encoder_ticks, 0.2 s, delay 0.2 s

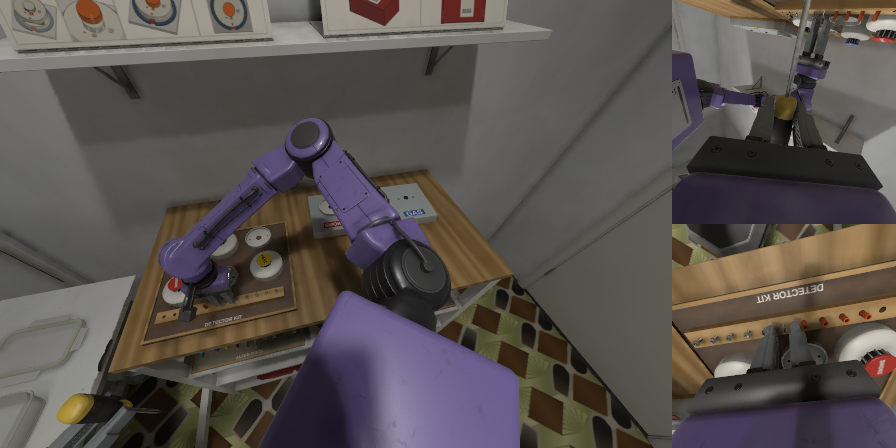R joints 108 37 55 107 -61 -75 134, 469 -147 56, 0 0 -100, 75 66 0, 20. L joints 79 74 76 122 14 -47 -103, 396 81 194, 0 -100 -6, 100 0 0, 29. Torso joints 804. Base. Head -62 49. Camera 86 -69 647, 30 -58 -76, -89 -46 0
3281,2472,2672,3268,1352,1194,3569,20,2947,2885,2915,3434,2206,1510,879,29,804,0,0,2048,1337,2606

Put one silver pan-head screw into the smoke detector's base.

3273,2468,2669,3265,1343,1204,3567,20,2947,2885,2915,3434,2206,1510,879,0,804,0,0,2048,1337,2606
